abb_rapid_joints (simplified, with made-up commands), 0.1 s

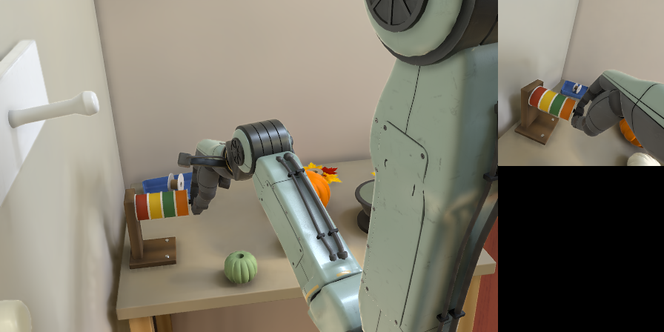R joints 9 0 120 2 -64 22, 629 -45 110, 38 20 -91, 86 -43 27, 8, tips 21 37 148, 22 75 149, 8 53 77, -14 50 68. Torso joints 531. Camera -188 354 613, 76 -48 -44, -55 -83 -5
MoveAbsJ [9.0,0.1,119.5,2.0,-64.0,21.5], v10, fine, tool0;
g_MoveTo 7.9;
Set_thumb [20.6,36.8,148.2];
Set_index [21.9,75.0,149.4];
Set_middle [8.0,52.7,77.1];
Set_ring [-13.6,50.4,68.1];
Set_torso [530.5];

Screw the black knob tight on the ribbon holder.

MoveAbsJ [9.4,1.9,119.3,2.7,-68.5,21.8], v80, fine, tool0;
g_MoveTo 0.0;
Set_thumb [23.2,71.0,134.0];
Set_index [26.8,42.6,135.4];
Set_middle [8.0,52.9,76.9];
Set_ring [-13.5,50.6,67.6];
